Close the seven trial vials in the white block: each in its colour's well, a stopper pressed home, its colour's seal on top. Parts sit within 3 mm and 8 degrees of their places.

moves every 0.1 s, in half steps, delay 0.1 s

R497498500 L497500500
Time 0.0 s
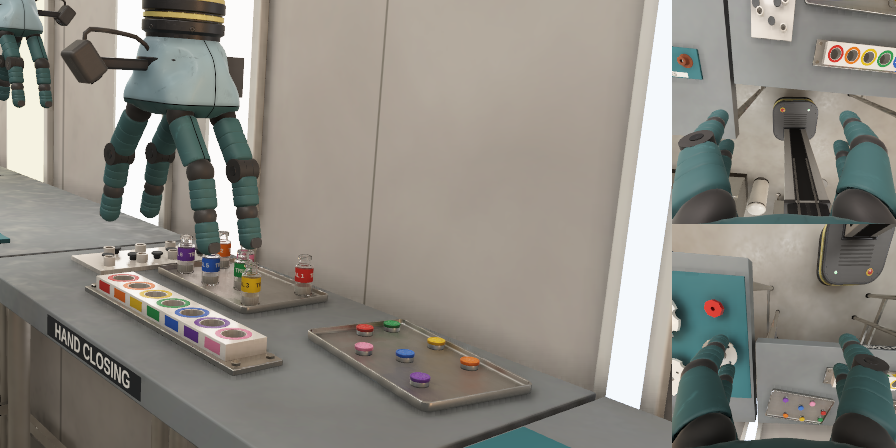C510 R474527405500600500429500571112t519434631i519566631m481566631r481434631e419473351 L391513537500600500571500429112t519566631i519434631m481434631r481566631e317471554

B502497500
B509488500
B518476500
B526465500
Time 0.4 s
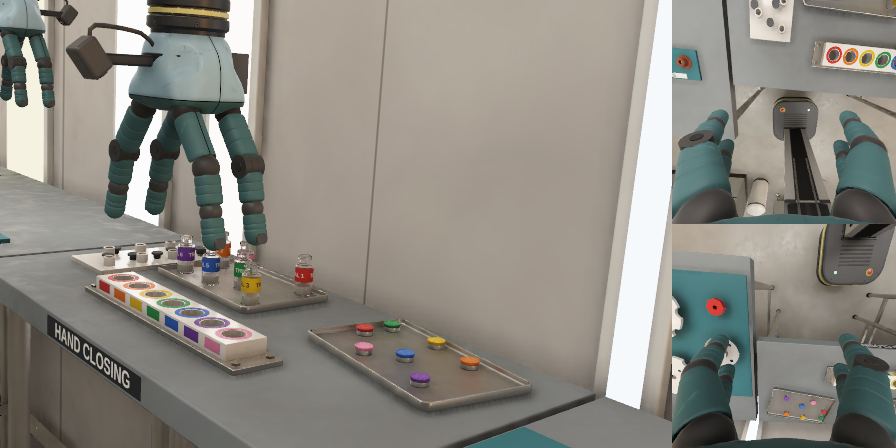C510 R477526404501600500429501571112t519434631i519566631m481566631r481434631e425474350 L395513536501600500571499429112t519566631i519434631m481434631r481566631e323471553

B532457500
B536452500
B537451500
B536453500
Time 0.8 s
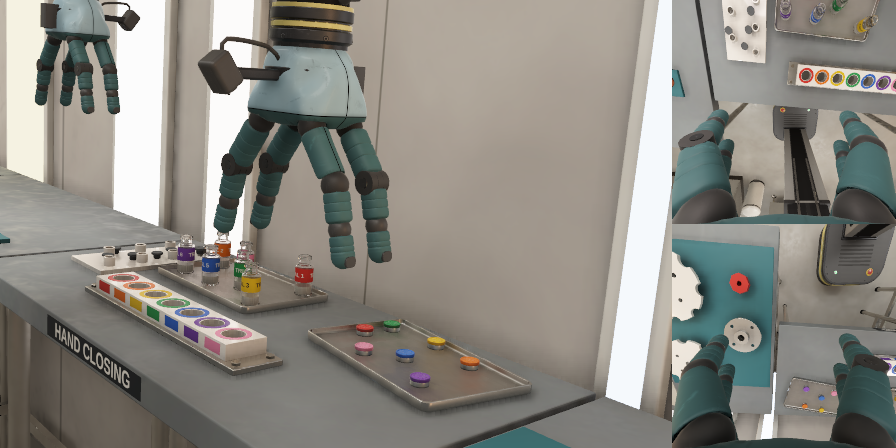C510 R504527401500600500429500571112t519434631i519566631m481566631r481434631e449474347 L421514532499600500571500429112t519566631i519434631m481434631r481566631e347471550

B532457500
B526465500
B518475500
B510487500
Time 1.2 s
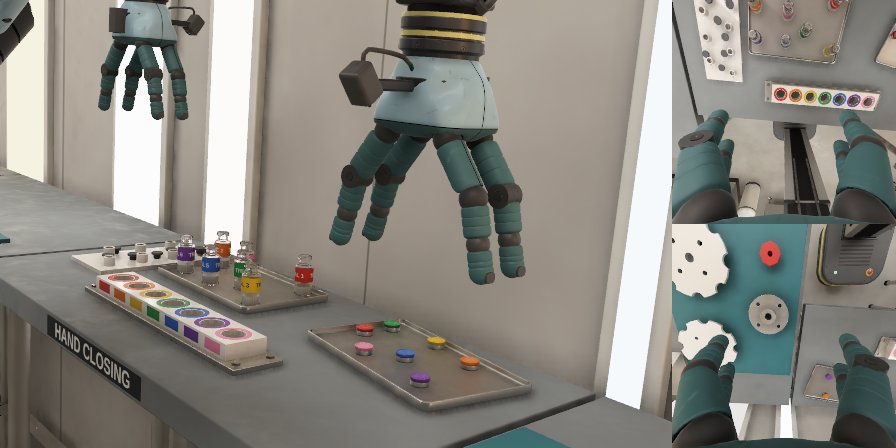C510 R523528398499600500429500571112t519434631i519566631m481566631r481434631e467473344 L441514530499600500571500429112t519566631i519434631m481434631r481566631e365471547

hold
hold
hold
L501500498
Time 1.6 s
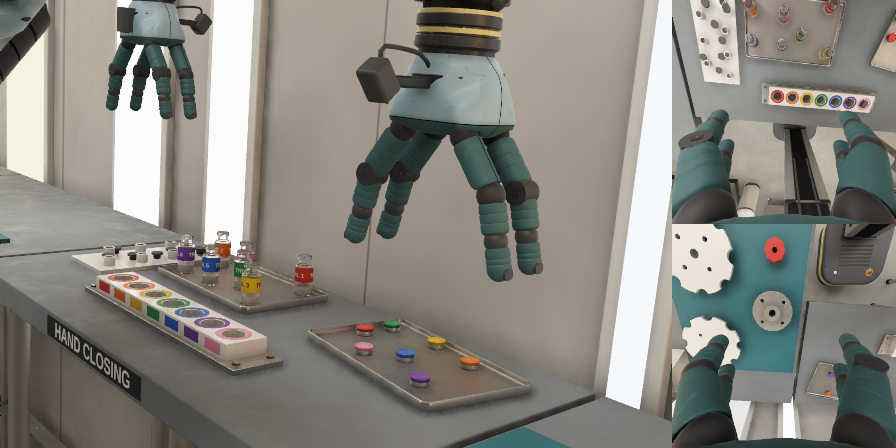C510 R522526398500600500429500571112t519434631i519566631m481566631r481434631e468473344 L439513530500600500571500429112t519566631i519434631m481434631r481566631e366471547

hold
hold
hold
hold
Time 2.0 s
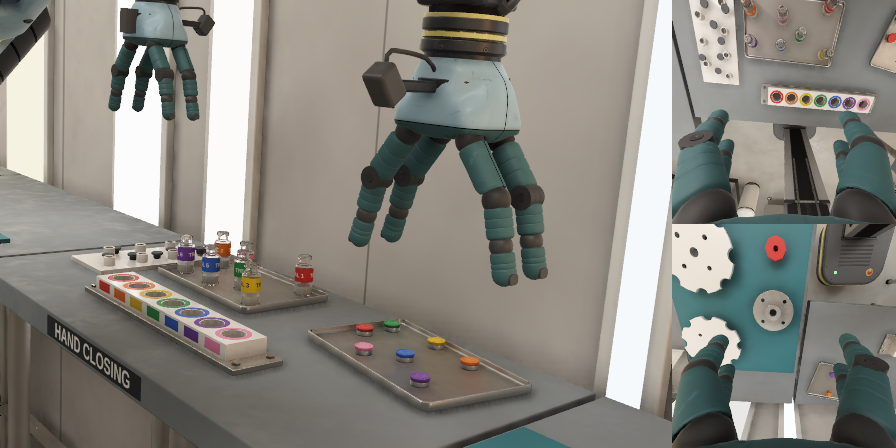C510 R524527398500600500429500571112t519434631i519566631m481566631r481434631e468473344 L441514529500600500571500429112t519566631i519434631m481434631r481566631e367471547

hold
hold
hold
L501488506t500493500i500507500m500507500r500493500
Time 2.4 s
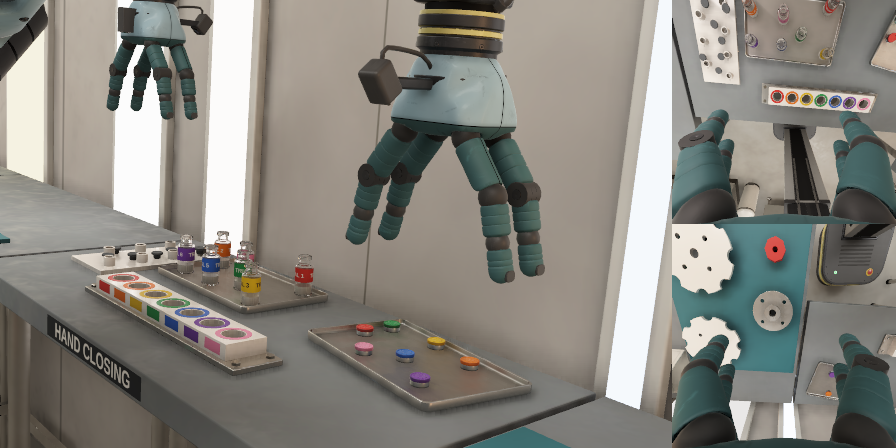C510 R523527398500600500429500571112t519434631i519566631m481566631r481434631e468473344 L441513530500600500571500429112t519566631i519434631m481434631r481566631e367471547

L504478518502502497500t500488500i500512500m500512500r500488500
L517484548505502494500t500488500i500512500m500512500r500488500
L530502577509504492500t500489500i500511500m500511500r500489500
L541524600510506490500t500489500i500511500m500511500r500489500
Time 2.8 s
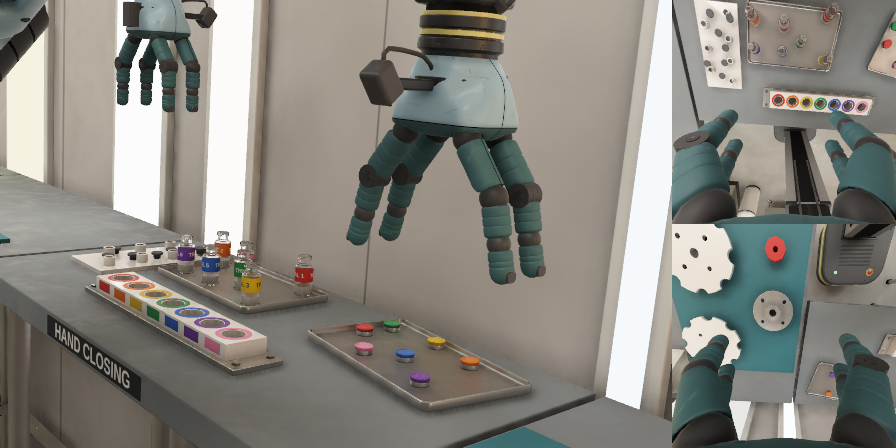C510 R523527398500600500429500571112t519434631i519566631m481566631r481434631e468473344 L443511535502600502570500429090t519553631i519446631m481446631r481554631e368471546

L547540612512506487500t500489500i500511500m500511500r500489500
L547552615514506485500t500489500i500511500m500511500r500489500
L545562613514506485500t500489500i500511500m500511500r500489500
L543570609515508486500t500489500i500511500m500511500r500489500
